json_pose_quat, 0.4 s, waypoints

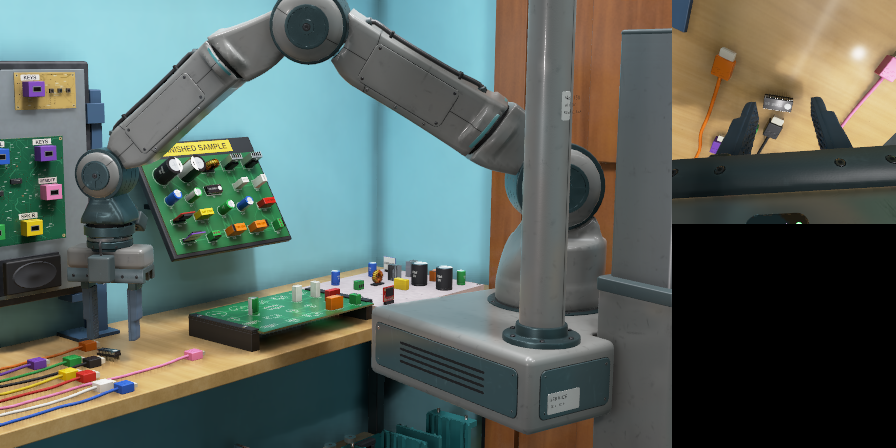R 443 467 30, -1 -1 -100, -69 -72 1, 50. Base. Camera -937 1014 407, 82 -55 -15, -56 -83 0
{"arm": {"position": [0.443, 0.467, 0.030], "rotation": [0.005, 0.928, -0.372, -0.001], "gripper": 0.050}, "base": [0.000, 0.000, 0.000]}

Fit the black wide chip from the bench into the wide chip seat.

{"arm": {"position": [0.445, 0.475, 0.024], "rotation": [0.005, 0.878, -0.479, 0.000]}}
